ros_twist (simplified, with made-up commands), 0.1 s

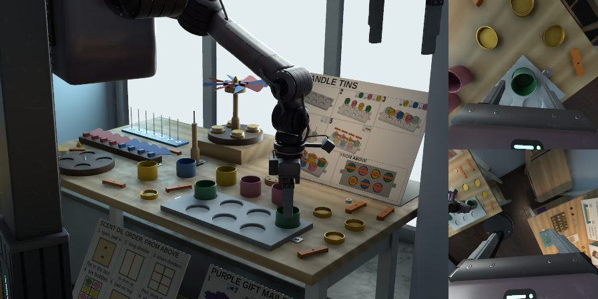R 393 -473 494, 0 0 -100, 0 -100 0, 110. L 453 -85 59, 0 0 -100, -54 -84 0, 74. Base. Camera -372 -1287 665, 46 83 -31, 88 -48 0

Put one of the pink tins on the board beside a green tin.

right_twist: {linear: {x: 0.000, y: 0.000, z: 0.000}, angular: {x: 0.00, y: 0.00, z: 0.00}}
right_gripper: {position: 0.110}
left_twist: {linear: {x: 0.022, y: 0.102, z: 0.152}, angular: {x: 0.00, y: 0.00, z: 0.00}}
left_gripper: {position: 0.074}
cmd_vel: {linear: {x: 0.000, y: 0.000}, angular: {z: 0.00}}
